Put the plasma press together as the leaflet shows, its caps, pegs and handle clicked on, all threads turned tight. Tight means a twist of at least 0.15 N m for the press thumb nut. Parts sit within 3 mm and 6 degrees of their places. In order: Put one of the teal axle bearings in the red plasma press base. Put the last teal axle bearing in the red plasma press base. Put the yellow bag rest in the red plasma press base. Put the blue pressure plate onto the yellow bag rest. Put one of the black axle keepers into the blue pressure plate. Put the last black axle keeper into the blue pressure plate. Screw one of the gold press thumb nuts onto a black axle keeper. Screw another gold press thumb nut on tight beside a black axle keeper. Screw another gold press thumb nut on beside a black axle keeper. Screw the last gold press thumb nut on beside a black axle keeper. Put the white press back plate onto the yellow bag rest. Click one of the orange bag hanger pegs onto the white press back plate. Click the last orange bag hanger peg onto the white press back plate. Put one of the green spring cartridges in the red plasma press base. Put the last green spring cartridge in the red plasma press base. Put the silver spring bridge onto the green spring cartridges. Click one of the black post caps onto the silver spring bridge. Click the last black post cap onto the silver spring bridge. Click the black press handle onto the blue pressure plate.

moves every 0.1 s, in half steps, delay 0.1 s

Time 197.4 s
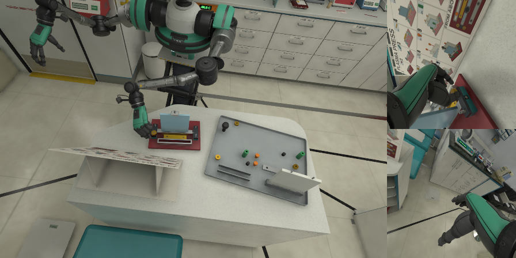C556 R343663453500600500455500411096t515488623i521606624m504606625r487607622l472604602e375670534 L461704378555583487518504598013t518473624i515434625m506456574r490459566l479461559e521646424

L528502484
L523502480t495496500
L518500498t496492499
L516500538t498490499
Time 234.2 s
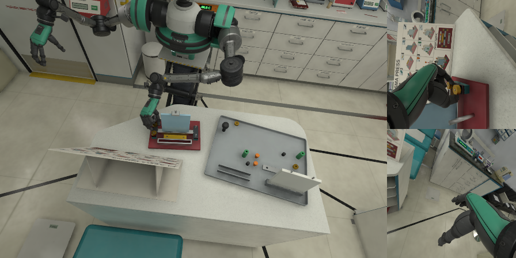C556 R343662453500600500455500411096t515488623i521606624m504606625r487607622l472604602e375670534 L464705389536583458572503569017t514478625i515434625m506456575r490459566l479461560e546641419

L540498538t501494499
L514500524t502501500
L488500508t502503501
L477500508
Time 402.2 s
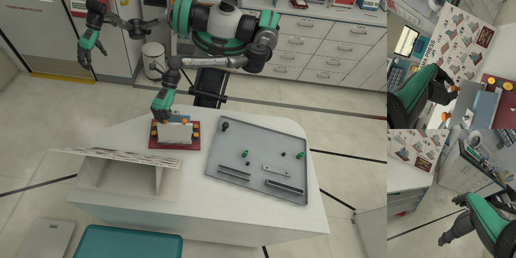C556 R393662451500600500455500411096t515488623i521606624m504606625r487607622l472604602e426669531 L479667372520596481558504582006t515469624i516441625m507455563r490457556l478458551e566625423

Lt503479493i504520492
hold
hold
Lt502481494
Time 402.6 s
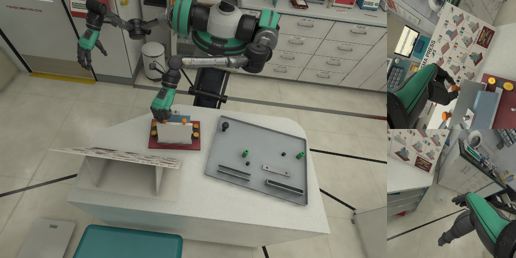C556 R393662451500600500455500411096t515488623i521606624m504606625r487607622l472604602e426670531 L479666372520596481557504582006t516469624i518441626m507455563r490457556l478458551e566625424

Lt501491498i499510497
L499498503t500500499i499500500
Lt500500499i499499500
Lt500501500i500498500
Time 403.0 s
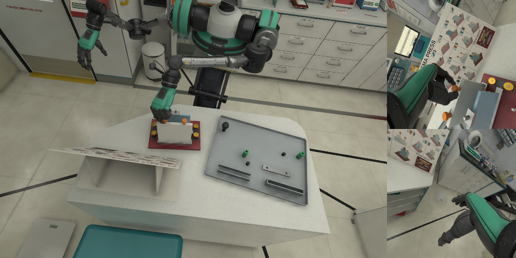C556 R393662451500600500455500411096t515488623i521606624m504606625r487607622l472604602e426669531 L479666372520596481557505582007t516470625i519441626m507455562r490457556l478458551e566625424

Lt501501500i501498500
L500498500t501502500i501497500
L502488499t500504500i498494500m500501505r500501502l500501501
L503476501t499501500i497497499m500502507r500502506l501502505
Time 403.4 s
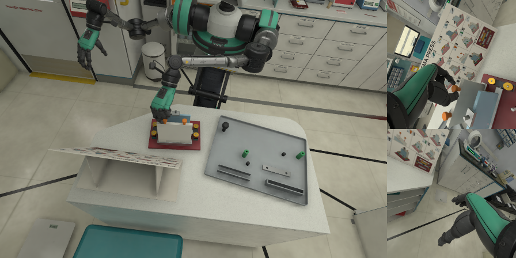C556 R393662451500600500455500411096t515488623i521606624m504606625r487607622l472604602e426669532 L479666372519596481558505582010t516472624i520438626m507455563r490457556l478458551e566625424

L509470499t499504500i497494499m500502507r500501504l500501504
L519472497i498495500m499500506r500503504l501501506
L544480490m499499504r500502504
L570486482502498499500t500501500i499499500m500499503l501501503
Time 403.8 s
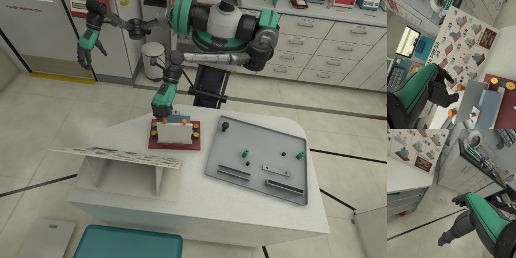C556 R393662451500600500455500411096t515488623i521606624m504606625r487607622l472604602e426670531 L480660372519596481558505582017t515476624i516431625m507457571r490459561l478460556e568623423

L595492477502496499500m500500502r500500502e584492475
L613494475502494499500r500500502l500500501e601494478
L619498473503492498500e604498486
L619502476503492498500r500499501
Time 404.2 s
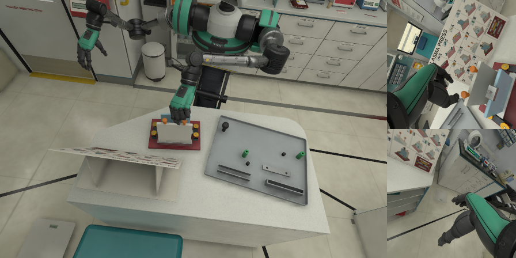C556 R393663451500600500455500411096t515488623i521606624m504606625r487607622l472604602e426670531 L500658367520596481555504583019t515477624i515430625m506457574r490461565l479461559e586621418

L616514480503488498500
L616524483502484499500
L614536487501484497500e590514512
L611544491499486496500e587512519
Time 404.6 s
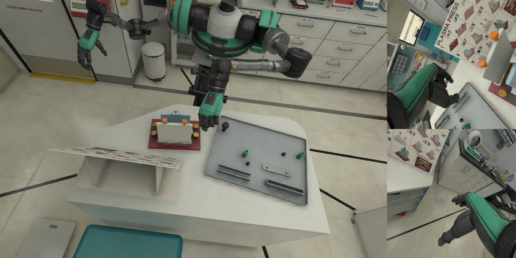C556 R393662451500600500455500411096t515488623i521606624m504606625r487607622l472604602e426670531 L526661363522596484548503588019t515477624i515430625m506457574r490460566l478461560e608624418

L610548492499490496500
L606552494499492498500
L605560495499496498500
L602562494499498498500
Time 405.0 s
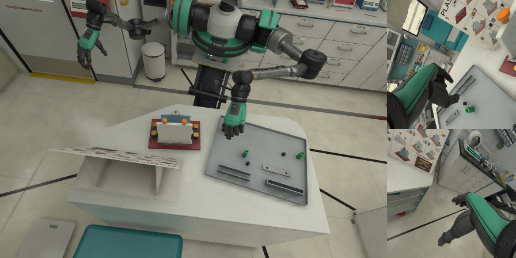C556 R393662451500600500455500411096t515488623i521606624m504606625r487607622l472604602e426670531 L550671361525596485541503591019t515477624i515430625m506457574r490460566l478461560e627628423

L590572495
L577582497499500498500e549524534
L549582498
L526572499
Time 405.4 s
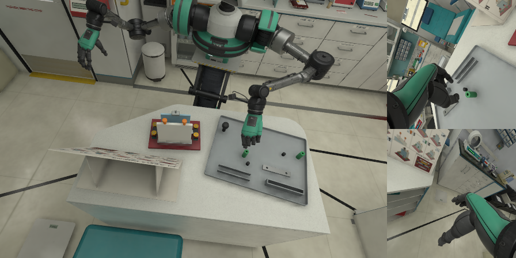C556 R394662451500600500455500411096t515488623i521606624m504606625r487607622l472604602e426670531 L570687360527595484540504592019t515477624i515430625m506457574r490460566l478461560e642635431

L509554499
L502534499
L498516501
hold
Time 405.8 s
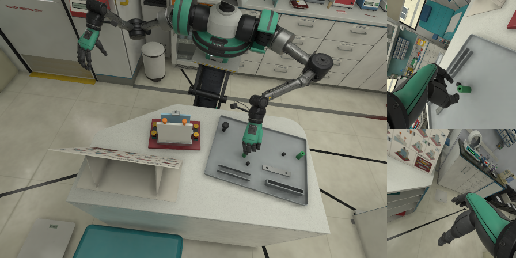C556 R393662451500600500455500411096t515488623i521606624m504606625r487607622l472604602e426670531 L574700360527595484540504592019t515477624i515430625m506457574r490460566l478461560e643639433

hold
L501508502
L501518502
L501522502
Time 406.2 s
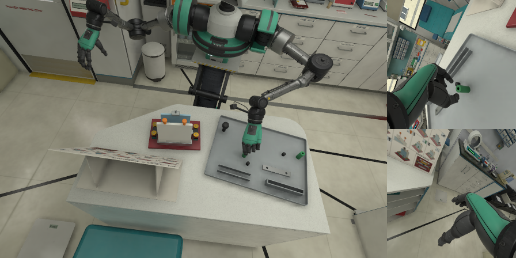C556 R393662451500600500455500411096t515488623i521606624m504606625r487607622l472604602e426670531 L573701360527595484540504592019t515477624i515430625m506457574r490460566l478461560e643639433

L500522500t500498500i500502500
L500518500t500495500i500505500
L500512500
Lt500496500i500505500
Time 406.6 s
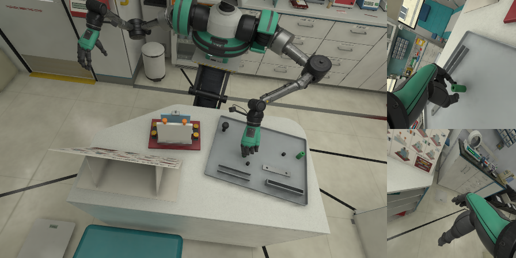C556 R393662451500600500455500411096t515488623i521606624m504606625r487607622l472604602e426670531 L574705360527595484540504592017t515476624i516431625m506457574r490460566l478461560e643641432

Lt500496500i500505500
Li500505500
Lt500496500i500505500
Lt500499499i500503499
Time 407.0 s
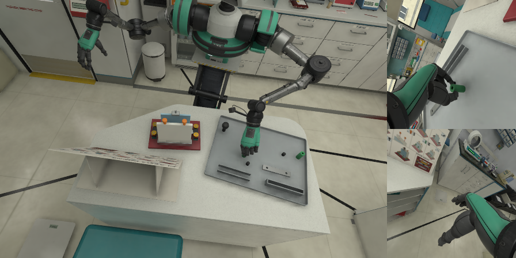C556 R393662451500600500455500411096t515488623i521606624m504606625r487607622l472604602e426670531 L574706360527595484540504592009t515471624i516437626m506457574r490460566l478461560e643641432

Lt500494499i501506498m500500498r500500499l501500499
L500498500t500492498i501508497m500500497r500500497l501500497
L500486500t501491498m500500497
L498470504t501490498i501508498m500500497r500500497l501500497
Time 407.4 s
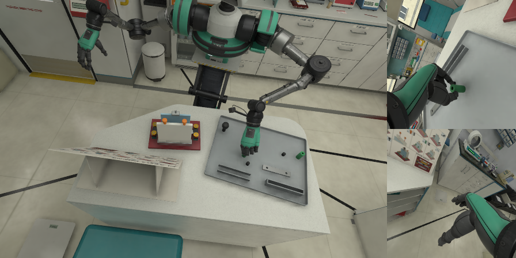C556 R393662451500600500455500411096t515488623i521606624m504606625r487607622l472604602e426670531 L574706360527595484540504592007t515470624i516439625m506457573r490460564l479461558e643641432

L486450514501500497500m500500497r500500497e498478497
L471436529501498497500m500500497l500500498e493474493
L447434547501498497500t501492498m500500497r500500497l500500498e476476482
L426440562502500496500
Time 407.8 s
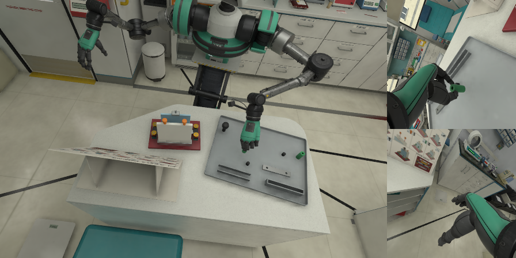C556 R394662451500600500455500411096t515488623i521606624m504606625r487607622l472604602e426670531 L570696363528595484540504592007t515469625i515438626m506456569r490460561l479460555e642638432

L411450564501502494500m500500497r500499497l500499498
L404458564501506494500
L403464567501512497500m500500497l500499498e433480465
L407466569502514499500e432476471
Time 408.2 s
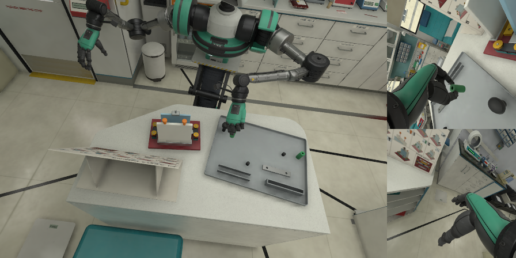C556 R394662451500600500455500411096t515488623i521606624m504606625r487607622l472604602e426670531 L555686375530594484541502591007t515469625i516439626m506456566r490460558l479460553e632634425

L408468571500514500500m500499498r499499499l500499499e429482473
L407472569499512503500e424484476
L399484558502510503500e411492478
L391494542502510503500r500498499e401498482
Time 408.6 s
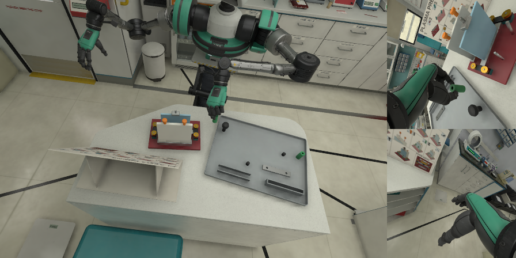C556 R394662451500600500455500411096t515488623i521606624m504606625r487607622l472604602e426670531 L531678392528594481550503586007t515469625i515439626m506455563r490459557l478459551e616630419

L391506527499510503500e401502489
L397512518499508503500e408506496
L420516510501506504500e431510501
L447518504501506504500
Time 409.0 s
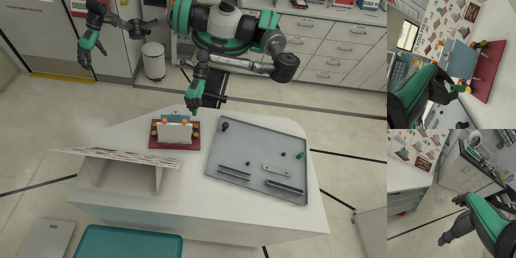C556 R393662451500600500455500411096t515488623i521606624m504606625r487607622l472604602e426670531 L508679399525595480556503583007t515469625i515439626m506455563r490457556l478458551e594630416

L476522499
L494524499
L500514500498500501500
hold
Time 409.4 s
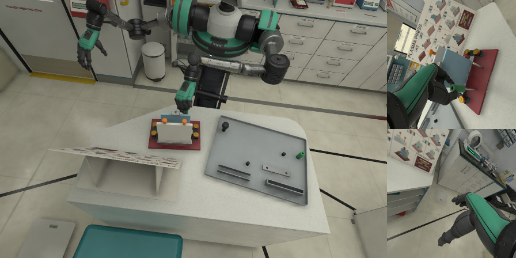C556 R393662451500600500455500411096t515488623i521606624m504606625r487607622l472604602e426670531 L500684399523595480558503581007t515469625i515439626m506455563r490457556l478458551e588632416

hold
hold
L502504499
L501508497
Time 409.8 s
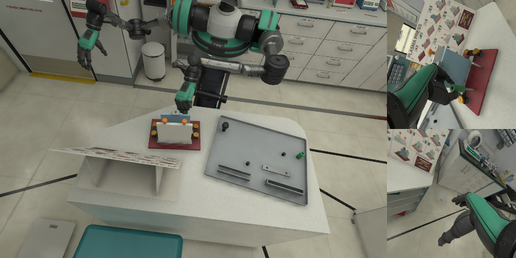C556 R393662451500600500455500411096t515488623i521606624m504606625r487607622l472604602e426670531 L500684399523595479558504581007t515469625i515439626m506455563r490457556l478458551e588633416

L501510497
L500508500
L500508500
L500508500
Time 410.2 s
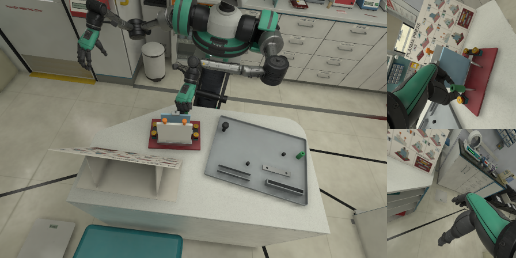C556 R393662451500600500455500411096t515488623i521606624m504606625r487607622l472604602e426670531 L500686399523595479558504581007t515469625i515439626m506455563r490457556l478458551e588634416

L500508500
L500508500
hold
hold
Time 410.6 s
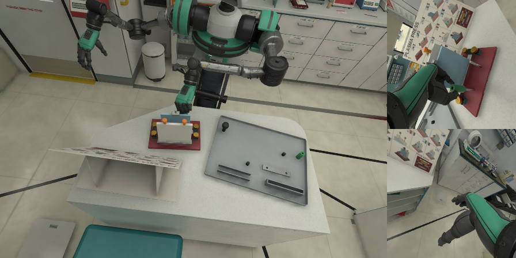C556 R393662451500600500455500411096t515488623i521606624m504606625r487607622l472604602e426670531 L500688399523595479558504581007t515469625i516439626m506455563r490457556l478458551e588635416

hold
L501510502
L501520502
L500530500
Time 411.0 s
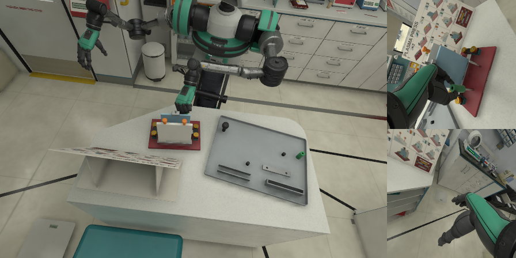C556 R393662451500600500455500411096t515488623i521606624m504606625r487607622l472604602e426670531 L500689399523595479558504581007t515469625i515439626m506455563r490457556l478458551e588635416

L499536498
L500538500e496512501
L500536500e498510501
L502532499e498514501
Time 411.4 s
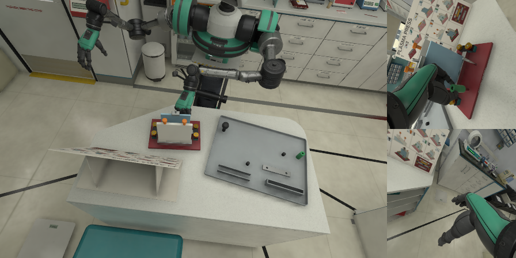C556 R393662451500600500455500411096t515488623i521606624m504606625r487607622l472604602e426670531 L500698399523595479558504581007t515469625i515439626m506455563r490457556l478458551e587638416

L502528499e498514501
L500522500e500510500
L500512500
hold
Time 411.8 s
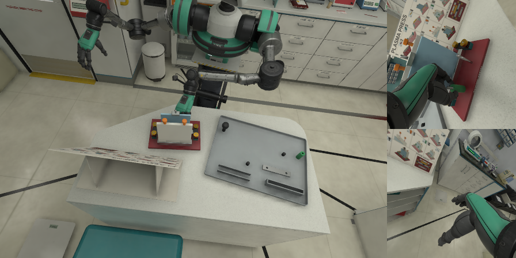C556 R393663451500600500455500411096t515488623i521606624m504606625r487607622l472604602e426670531 L500703399523595479558504581007t515470625i516439626m506455563r490457556l478458551e587641417

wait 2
Lt500495499i500504499
Lt501500500i500501500
Lt500501500i500499500
L500496500t500502500i500498500
L502486499t500502500i500498500
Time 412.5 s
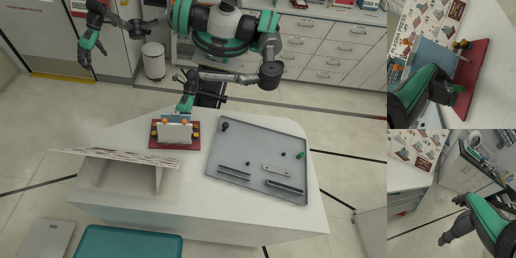C556 R393662451500600500455500411096t515488623i521606624m504606625r487607622l472604602e426670531 L500704399523595479558504581009t515471625i515438626m506455563r490457556l478458551e587641417

L502472499t500499500i500501500
L508452502500496500500t500504500i500495500m500500502r500501502l500501501
L519440507500492500500t500505500i500493500m500503504r500503503l500502504
L550440514502482499500m500501507r500501505l500501503e529468497
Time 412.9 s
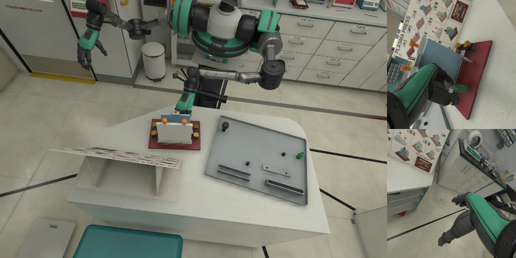C556 R393662451500600500455500411096t515488623i521606624m504606625r487607622l472604602e426670531 L501698399523595479557504582012t515472625i515436626m507455563r490457556l478459551e588639416

L583448519502472499500m500500506r500501503l501501506e547470498
L604460512502468499500m500499506r500500502e565480500
L618472503502468496500m500500504r500500502l501501504e582486503
L621482491502470496500r500500502e590492509
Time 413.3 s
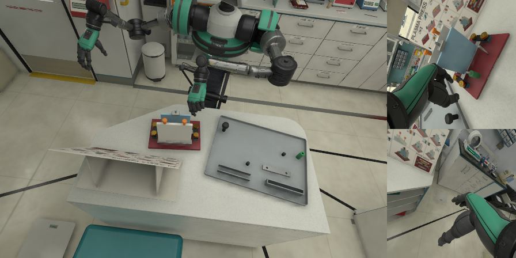C556 R393662451500600500455500411096t515488623i521606624m504606625r487607622l472604602e426670531 L517686402526595484541503591019t515477625i515429626m507457571r490459561l479461558e599633416

L621490479502474499500m500500502r500500502e599498518
L620494468502478499500r500500502e607500527
L620496461502482496500r500500502e601500536
L617500456502484496500r500500502e601504543
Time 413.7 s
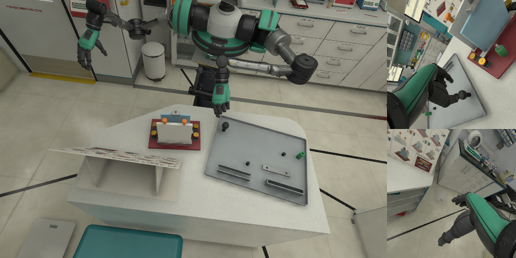C556 R393663451500600500455500411096t515488623i521606624m504606625r487607622l472604602e426670531 L543683398529595491523503597019t515477625i515429626m507457574r490459564l479461559e620632420

L615500452502486499500e595502552
L615500452500488500500e590504560
L612496452500488500500e580504562
L612500452499490498500e571508563
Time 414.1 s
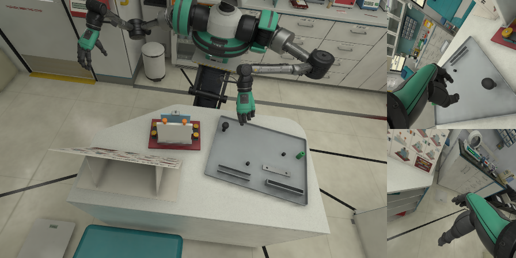C556 R393662451500600500455500411096t515488623i521606624m504606625r487607622l472604602e426670531 L569683388531595495513501599019t515477625i515429626m507457574r490459565l479461560e642633431

L614500451499490498500e561508563
L615506452500490500500e555510564
L613510453498490501500e544508559
L613516456497490499500
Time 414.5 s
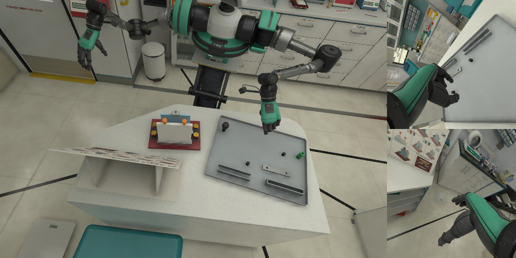C556 R393663451500600500455500411096t515488623i521606624m504606625r487607622l472604602e426670531 L591684379531595497506501600019t515477625i515429626m507457574r490459565l479461560e655635445

L614522458497490499500
L612528459497490499500
L611530462497488499500
L605532463498488501500
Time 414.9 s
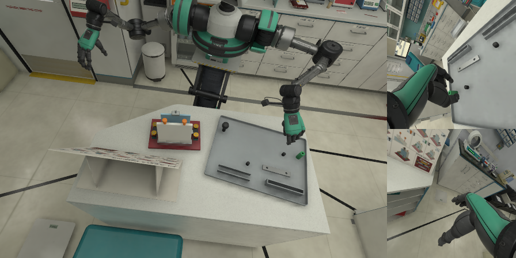C556 R393662451500600500455500411096t515488623i521606624m504606625r487607622l472604602e426670531 L616688369531595499498502600019t515477625i515429626m507457574r490459565l479461560e662637456

L593532467498490501500
L568530476497494499500
L543528486497496499500
L520528494
